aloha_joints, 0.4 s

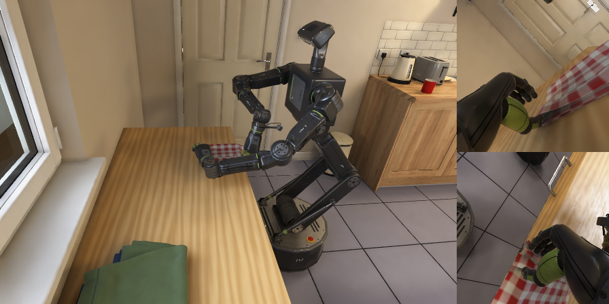R joints 82 -7 -102 95 63 -76 22, 346 120 827, 18 -49 -86, 22 87 -45, 37, tips 15 21 124, 21 73 125, 4 73 125, -13 73 122, -28 75 109. L joints 51 27 -51 43 140 -71 -108, 582 117 834, 18 -69 -70, -4 70 -71, 34, tips 15 -22 124, 21 -71 125, 4 -72 125, -13 -72 122, -28 -74 109. Torso joints 392. Base. Camera 690 1320 1574, -17 -85 -51, -99 16 5
[0.893, 0.472, -0.892, 0.745, 2.447, -1.241, -1.877, 0.36, 0.015, -0.022, 0.124, 0.021, -0.071, 0.125, 0.004, -0.072, 0.125, -0.013, -0.072, 0.122, -0.028, -0.074, 0.109, 1.424, -0.114, -1.780, 1.660, 1.096, -1.335, 0.385, 0.38, 0.015, 0.021, 0.124, 0.021, 0.073, 0.125, 0.004, 0.073, 0.125, -0.013, 0.073, 0.122, -0.028, 0.075, 0.109, 0.392, 0.000, 0.000, 0.000]

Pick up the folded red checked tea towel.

[0.890, 0.476, -0.892, 0.759, 2.446, -1.235, -1.872, 0.42, 0.015, -0.019, 0.124, 0.021, -0.075, 0.125, 0.004, -0.075, 0.125, -0.013, -0.075, 0.122, -0.028, -0.077, 0.109, 1.379, -0.112, -1.744, 1.653, 1.061, -1.374, 0.362, 0.47, 0.015, 0.017, 0.124, 0.021, 0.077, 0.125, 0.004, 0.076, 0.125, -0.013, 0.078, 0.122, -0.028, 0.079, 0.109, 0.394, 0.000, 0.000, 0.000]
